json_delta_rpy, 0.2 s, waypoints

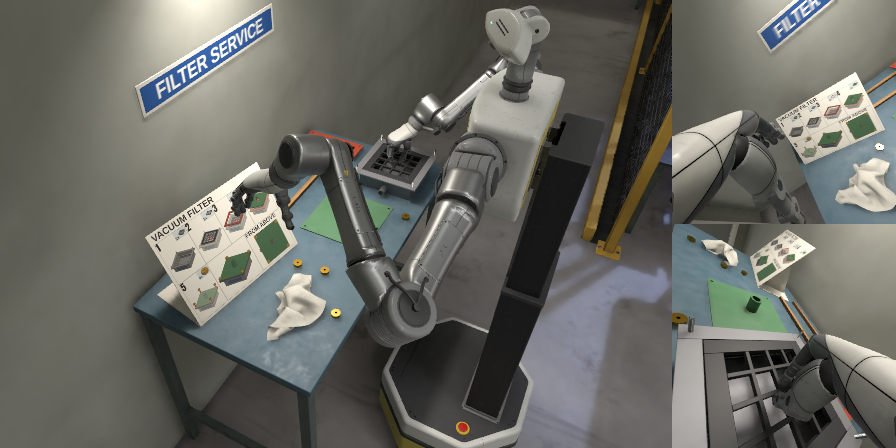R 445 -318 75, 3 3 -100, 73 69 4, 1, tips 17 38 134, 17 61 135, 7 49 68, -11 46 60. L 440 489 457, 0 0 -100, -100 0 0, 104, tips 9 10 133, 25 -112 135, 7 -113 135, -11 -113 131. Base. Camera -108 1209 1250, 34 -65 -68, -88 -47 0

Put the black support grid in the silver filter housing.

{"right": {"position": {"x": 0.2, "y": -0.1, "z": -15.5}, "rotation": {"roll": -0.4, "pitch": 0.5, "yaw": 0.1}, "grip": 0.00, "thumb": {"thumb_x": 2.8, "thumb_y": 27.2, "thumb_z": -11.4}, "index": {"index_x": 4.8, "index_y": -26.4, "index_z": -11.8}, "middle": {"middle_x": -0.1, "middle_y": 0.0, "middle_z": -0.2}, "ring": {"ring_x": 0.0, "ring_y": 0.0, "ring_z": -0.1}}, "left": {"position": {"x": -0.3, "y": 0.5, "z": 0.0}}, "base": {"forward": 0.3, "left": 0.8, "turn_left": 0.1}}
